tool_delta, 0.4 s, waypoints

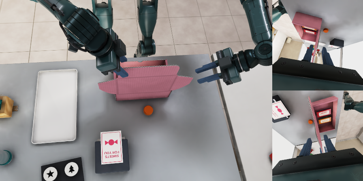R -11 556 310, 41 91 5, -9 -1 100, 42. L 262 651 334, -77 64 -6, 8 1 -100, 30. Base. Camera 1635, 5 92 39, 100 -5 0

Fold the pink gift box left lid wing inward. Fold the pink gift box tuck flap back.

R500499543500500499500 L500500539500500500500 B500500500
